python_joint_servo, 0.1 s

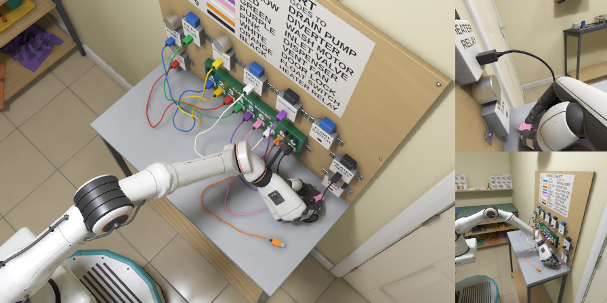R joints 13 58 71 121 -57 8, 823 -355 21, 63 -32 -71, -47 -88 -2, 2, tips 21 49 176, 23 82 179, 9 62 97, -14 57 86, -30 57 78. Torso joints 493. Base. Camera 362 -459 1368, 27 27 -92, 69 -72 -1
arm.servo_j([0.223, 1.007, 1.234, 2.115, -0.991, 0.145])
arm.gripper.move(0.002)
arm.move_thumb(0.021, 0.049, 0.176)
arm.move_index(0.023, 0.082, 0.179)
arm.move_middle(0.009, 0.062, 0.097)
arm.move_ring(-0.014, 0.057, 0.086)
arm.move_little(-0.030, 0.057, 0.078)
torso.move(0.493)
base.move(0.000, 0.000, 0.000)

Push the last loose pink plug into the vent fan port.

arm.servo_j([0.249, 0.916, 1.362, 2.003, -0.887, 0.137])
arm.gripper.move(0.000)
arm.move_thumb(0.022, 0.064, 0.172)
arm.move_index(0.025, 0.067, 0.174)
arm.move_middle(0.009, 0.062, 0.093)
arm.move_ring(-0.014, 0.058, 0.082)
arm.move_little(-0.030, 0.058, 0.075)
